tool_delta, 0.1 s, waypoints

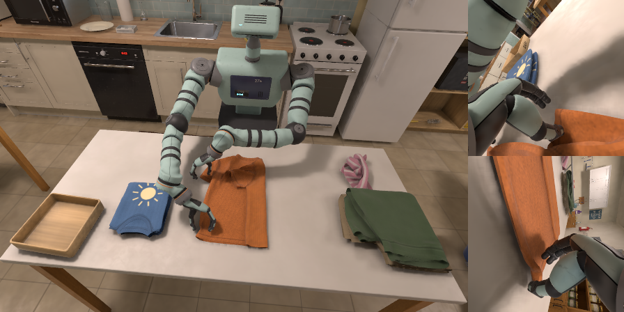R -93 769 432, 7 82 -56, 100 -9 -2, 42, tips 12 12 104, 18 66 105, 4 67 105. L -116 763 674, -1 100 -7, 93 4 36, 41, tips 12 -12 104, 18 -66 105, 3 -67 105. Base. Camera 1610, 2 70 72, 100 -2 0

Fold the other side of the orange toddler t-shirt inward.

R503500506500500500499t500500500i500500500m500500500 L500500511500500500501t500500500i500500500 B501500500
